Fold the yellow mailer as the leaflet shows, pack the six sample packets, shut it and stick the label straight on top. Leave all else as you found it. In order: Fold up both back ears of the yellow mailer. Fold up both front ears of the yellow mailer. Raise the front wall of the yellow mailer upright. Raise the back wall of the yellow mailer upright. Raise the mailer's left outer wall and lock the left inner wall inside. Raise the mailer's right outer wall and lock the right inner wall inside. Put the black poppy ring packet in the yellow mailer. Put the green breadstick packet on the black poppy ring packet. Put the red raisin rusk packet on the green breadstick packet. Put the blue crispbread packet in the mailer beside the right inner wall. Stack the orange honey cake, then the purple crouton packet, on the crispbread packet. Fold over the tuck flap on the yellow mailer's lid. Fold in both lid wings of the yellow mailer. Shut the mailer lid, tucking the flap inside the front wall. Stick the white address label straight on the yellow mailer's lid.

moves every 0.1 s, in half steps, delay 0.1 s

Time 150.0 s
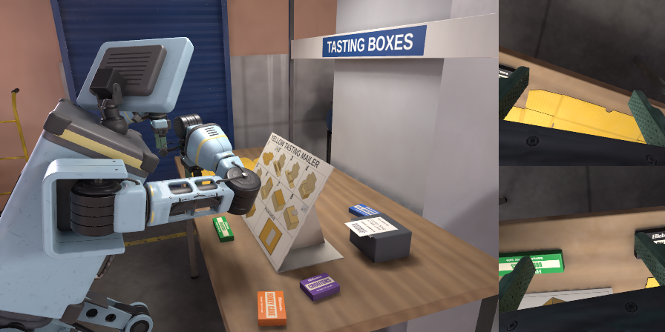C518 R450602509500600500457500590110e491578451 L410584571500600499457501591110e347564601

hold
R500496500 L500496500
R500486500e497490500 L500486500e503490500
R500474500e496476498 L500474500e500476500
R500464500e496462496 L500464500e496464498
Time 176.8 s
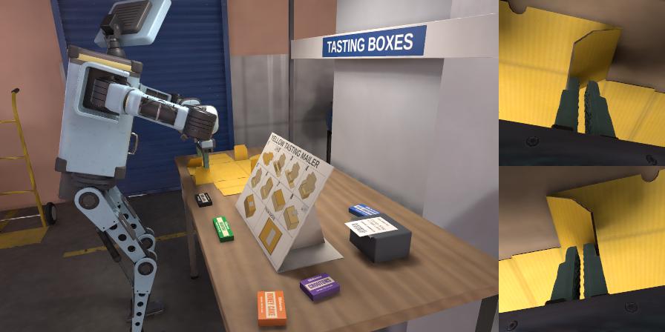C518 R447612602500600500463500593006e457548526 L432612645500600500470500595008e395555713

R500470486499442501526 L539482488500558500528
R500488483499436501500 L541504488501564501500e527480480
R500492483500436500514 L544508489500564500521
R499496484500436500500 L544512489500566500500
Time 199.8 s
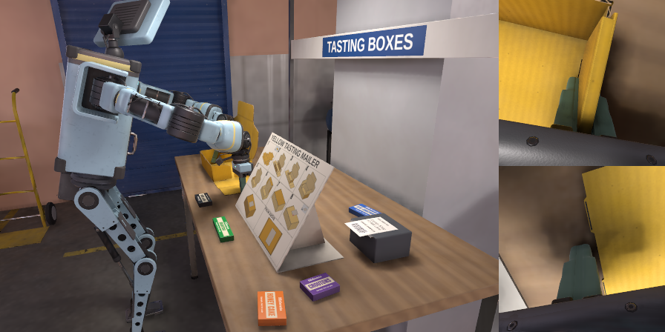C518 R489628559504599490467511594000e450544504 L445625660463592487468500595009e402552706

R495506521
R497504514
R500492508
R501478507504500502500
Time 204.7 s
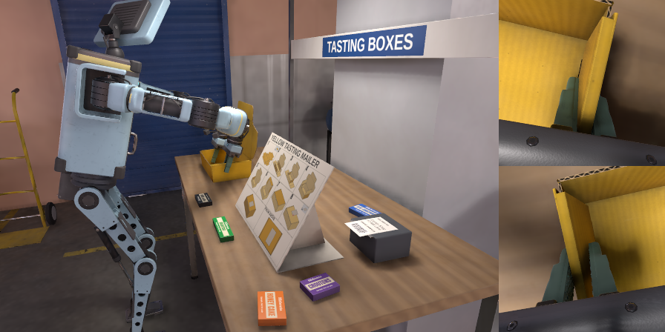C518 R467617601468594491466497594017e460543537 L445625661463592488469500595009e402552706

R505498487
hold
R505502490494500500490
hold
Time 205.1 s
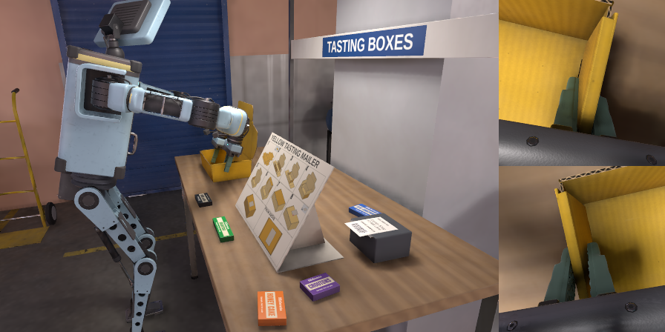C518 R468617601468594490467498594015e460542537 L445625661463592487469501595009e402552706

R505504490497500500500
R503504494500500500495
hold
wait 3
R500526494498498504504 L491524503495498513504
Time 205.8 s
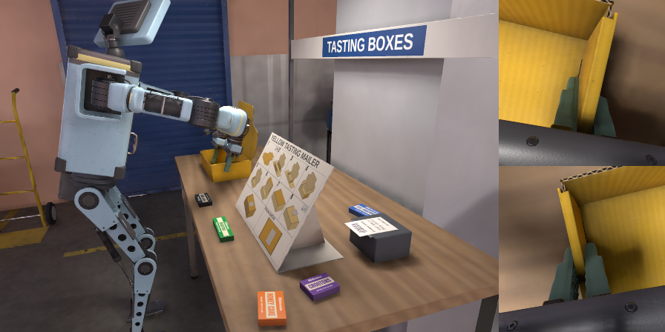C518 R468617600468594489467500594009e460542537 L445625660463592488469500595009e402552706

R499546493497498508500
R497554491495500513500
R495552491494500514504
R495544491497498511500
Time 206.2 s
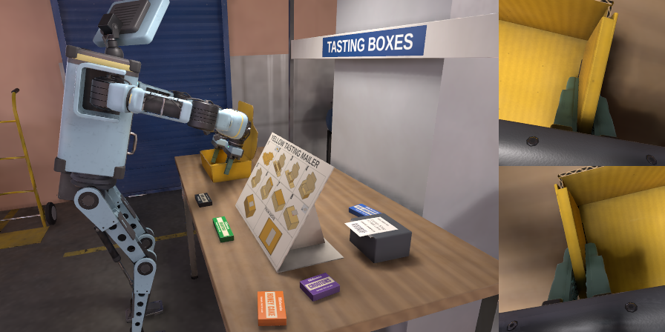C518 R468619600465593488467500594010e459545540 L445625660463592488469500595009e402552706

R497540491497498508500
R502536493
R500538492
hold
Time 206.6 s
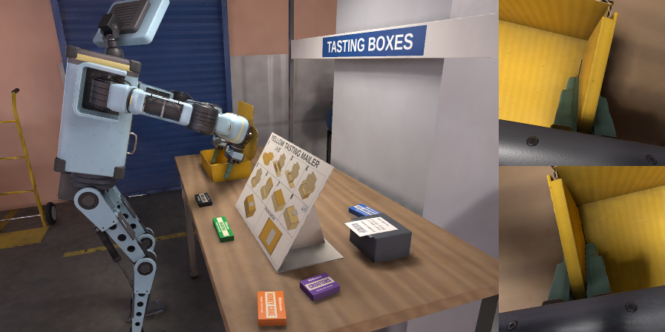C518 R467624600462592487467500594010e458547542 L445625660463592488469500595009e403552706

R497534491
hold
hold
R496526490494498514515 L490520504497498511514
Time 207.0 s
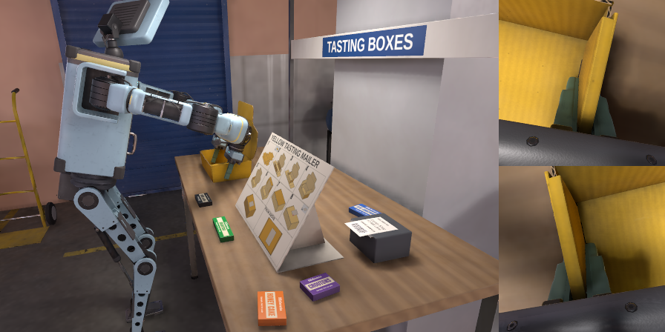C518 R467625600464592488467500594010e458547541 L445625660463592488469500595009e403552706

R495522491494498514531 L490514504497498511531
R495516491 L490510504
R495512491 L491506503
R496512493
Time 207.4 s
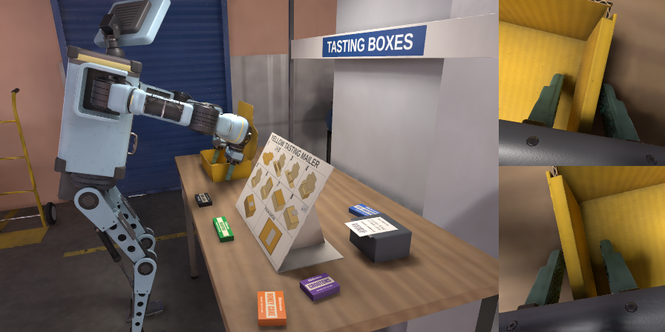C518 R467625600464592487466500594041e458547541 L445624660462592488469500595040e403552706

R496508493495500510500 L494504503
R497484494500502500500e505484487 L494482503500496497500
R496456496506502489500e510464463 L496456501505496485500e485468539
R497434500509500480500e507452455 L499434499505498476500e482454542
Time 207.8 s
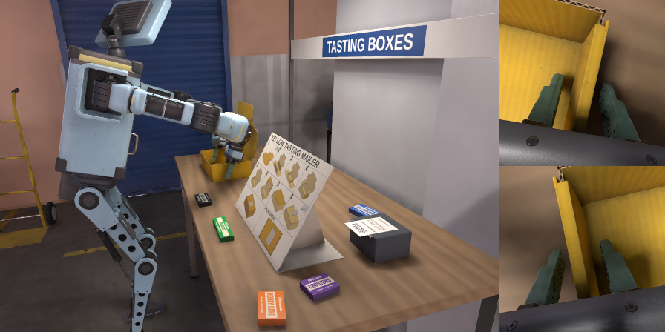C518 R467622599465593487467501594041e459546539 L444621661464592488468499595040e402551708

R496430498509500478500 L497432497506498475500
R497432500508500476500 L497436497508498476500
R499440501509500478500 L499442499508498479500
R500462503506500486500 L500464500503500486500
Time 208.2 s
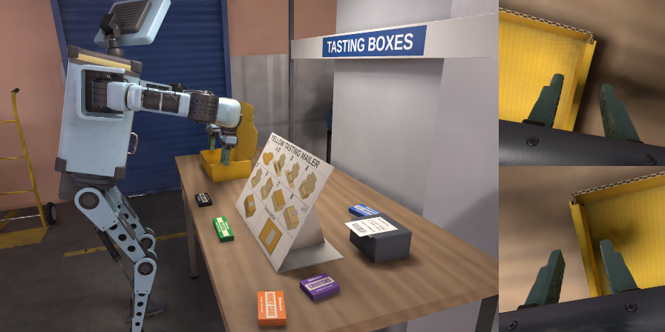C518 R467606599483598493466500594041e460536530 L444606661483598494467500594040e398542716

L500492500502500496500
R500504500
L500504500
hold
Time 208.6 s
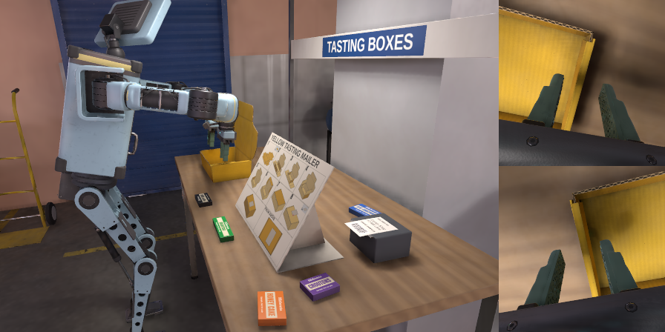C518 R467603599487599495466500594041e460533527 L444603661487599495466500594040e397539718

hold
R496504498 L497504500
R494504497 L496504501
hold
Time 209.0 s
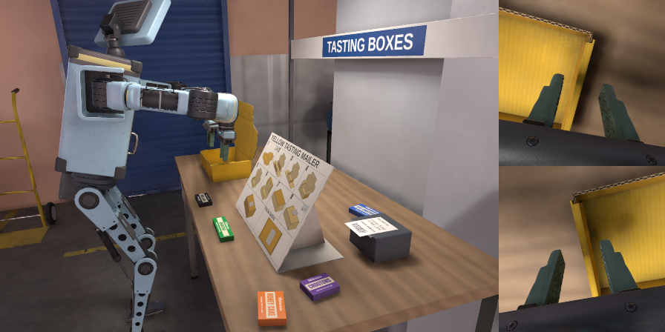C518 R467603599487599495466500594041e460533527 L444603661487599495467500594040e397539718

hold
R494476467503476500508 L478472526502500493506
R488450432507450499517 L459444555505502485514
R486442415509440497500e479460407 L451438574508502479500
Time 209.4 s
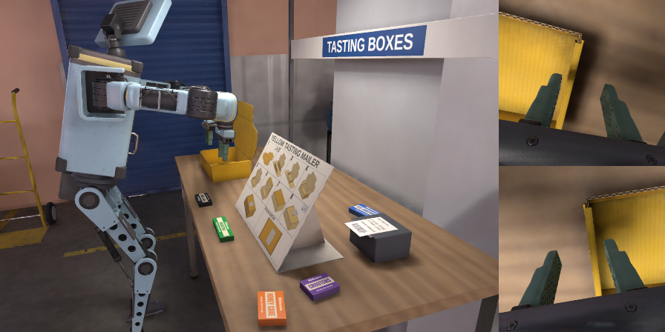C518 R466599594488599495455499589055e460532524 L441599665491599496467500594051e394538721

R487450410509438497510 L451454582508500476506e409466567
R491460406507438499500 L455468589509500472500e393470565
R491470404506436497509 L458476586511502471500
R489484401506436497500 L472490554509502480500
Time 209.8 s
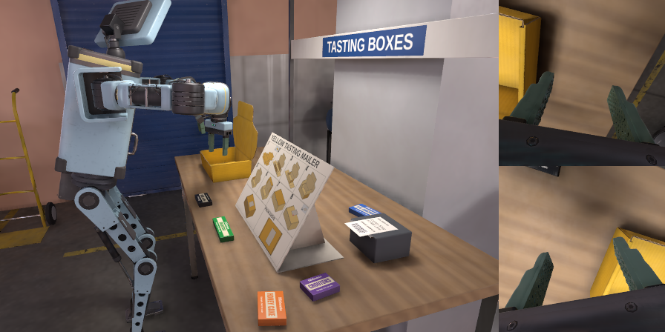C518 R464590577491600497424495565068e454525503 L432590681508600502467501595060e374531735

R490492402504436496513
R491508404503438497500
R487522408503436497500 L503502500
R481534416503436497500
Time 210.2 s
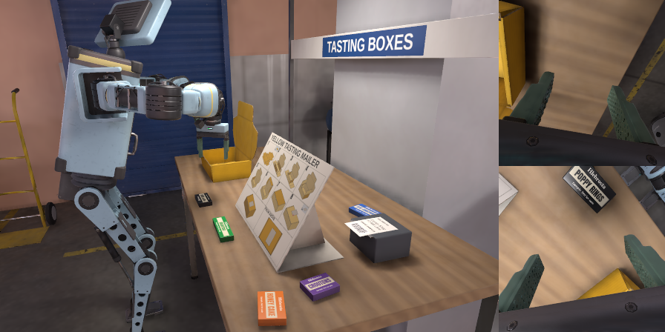C518 R462588556495600498403496522090e440524484 L429588687517598506468500595060e365530739

R475546424502438496500
R469564435502438496500
R468570448502444496500
R480546470500466497500
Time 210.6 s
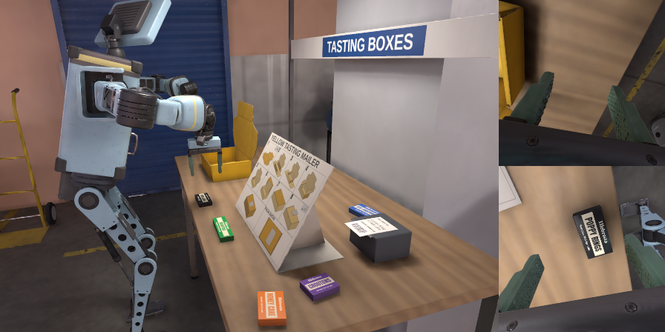C518 R455600538499600500405499470090e425526471 L429588688516598506468500595060e365530739

R493516490500488500500
hold
R500500500
hold
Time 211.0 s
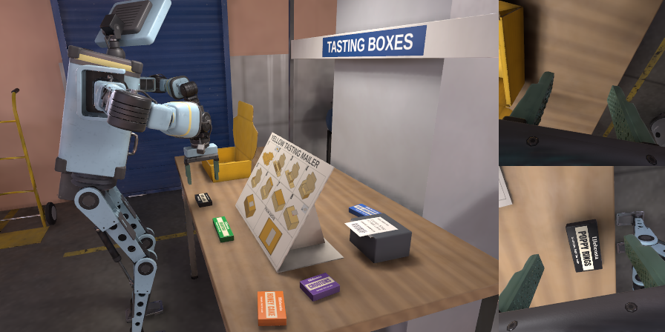C518 R454604536500600500408500460090e421527469 L429588688516598506468500595060e365530739

hold
R500498500
L501500501
R501498501
hold
R500500500
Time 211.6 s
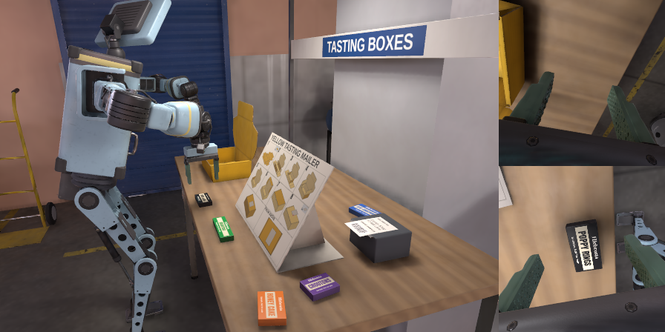C518 R454603536500600500408500460090e421527469 L429588688516598506468500595060e365530739

hold
R495520513500502500500
R488556539500506500500e543512528
R486586549500508500484
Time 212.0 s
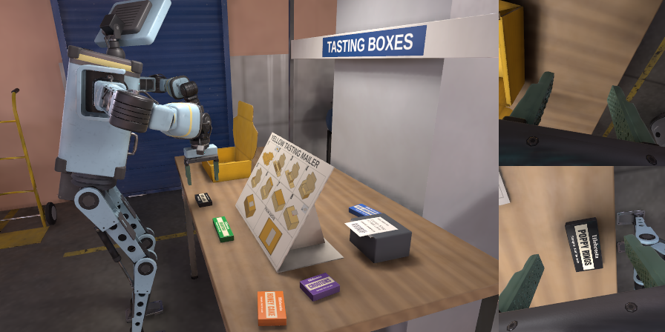C518 R453606538500600500408500462090e422528469 L429588688516598506468500595060e365530739

R492596538500508500500
R492586521500506500475
R496556507
R499528501501500499483
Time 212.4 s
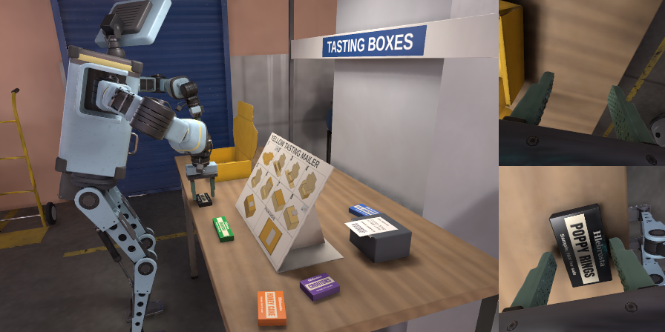C518 R451625545499600500406499466058e433534478 L429588688516599506468500595060e365530739

hold
hold
hold
R500488500500500500492
R500460500
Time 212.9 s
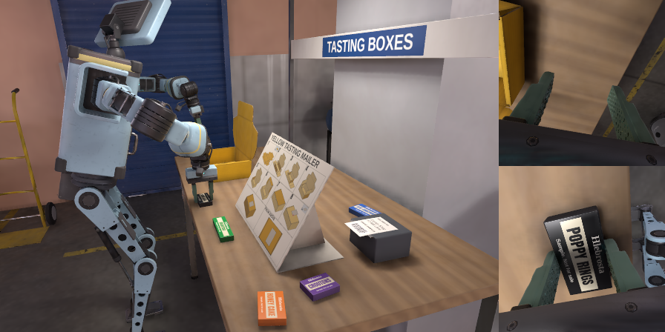C518 R451627545500600500406499466049e433536479 L429588688516598506468500595060e365530739

R504436516500512500500
R509426544500534500500
R512428568500550500500
R513436578500556500500e554488551
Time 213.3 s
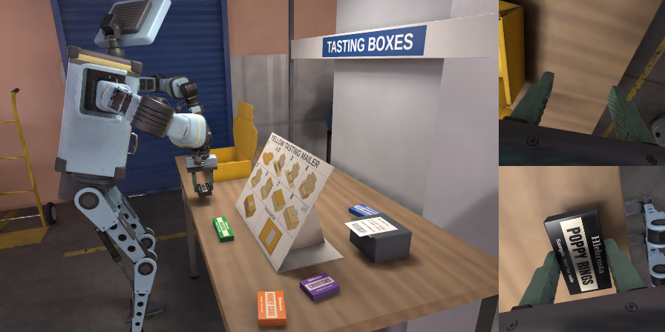C518 R451617547500600500404500473049e434533479 L429588688516598506468500595060e365529739

R513442584500554500500
R513446587500554500500
R513454590501552501500
R511460594501550501500
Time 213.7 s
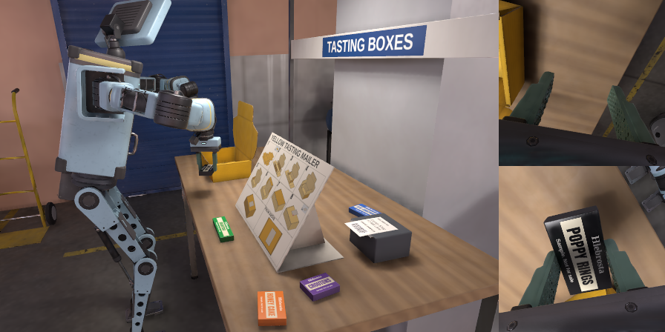C518 R454603564500600500401500513049e446531492 L429588688516599506468500595060e365530739

R513466598501548499500
R511474599501548499500e541496593
R510482598500546500500e535496596 L500500500
R510488601500542500500e530500598
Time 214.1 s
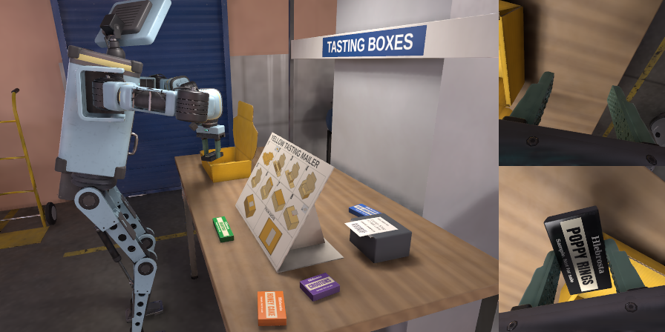C518 R457595587500600500415500552049e456531511 L429588688516599506468500595060e365529739

R510496601500540500500e524506598
R508498602501538499500e516506598
R507504601501536499500e506510596
R507510601503534500500e500512596
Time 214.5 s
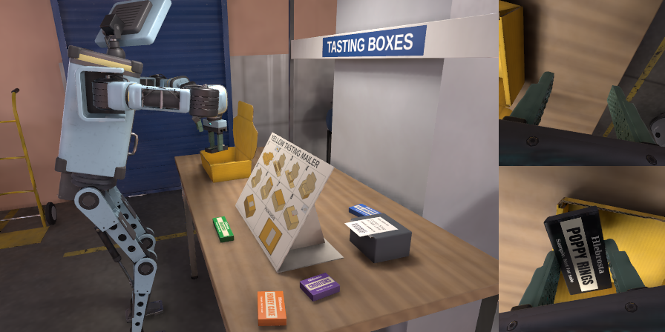C518 R459593607500600499432500573049e462531533 L429588688516599506468500595060e365530739

R506518599503532500500e494514596
R504526598500530500500e487518597
R504528598500526500500e480518598
R503534596501524499500e473520597
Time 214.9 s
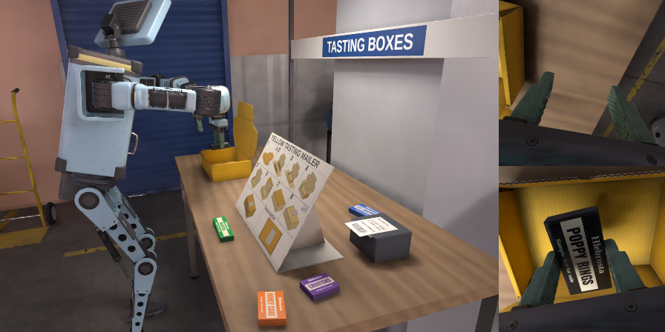C518 R460596631499600499455500589049e460534554 L429588688516599506468500595060e365529739

R504528574501520499500
R502514534
R503504506
hold
